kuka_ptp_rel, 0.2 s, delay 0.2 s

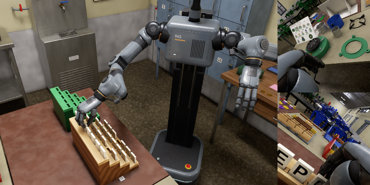R joints 30 42 -27 89 3 -76 69, 695 -369 195, 21 -15 -97, 76 -59 26, 7, tips 17 34 123, 24 58 125, 6 58 125, -13 40 67. L joints 27 82 -7 133 69 -84 51, 519 277 380, 0 0 -100, -100 0 0, 96, tips 17 13 122, 29 -106 123, 6 -107 125, -18 -107 121. Torso joints 712. Camera 1431 130 954, -79 -26 -56, -32 95 1

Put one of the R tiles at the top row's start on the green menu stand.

R: PTP_REL {A1 0.28, A2 0.23, A3 0.44, A4 0.54, A5 0.44, A6 -0.69, A7 -0.53}
R: GRIP(0.0)
R: SET_thumb({thumb_x 1.8, thumb_y 18.7, thumb_z -7.9})
R: SET_index({index_x -0.8, index_y -6.9, index_z -4.0})
R: SET_middle({middle_x 0.0, middle_y -6.5, middle_z -5.3})
R: SET_ring({ring_x 0.1, ring_y 0.6, ring_z -2.5})
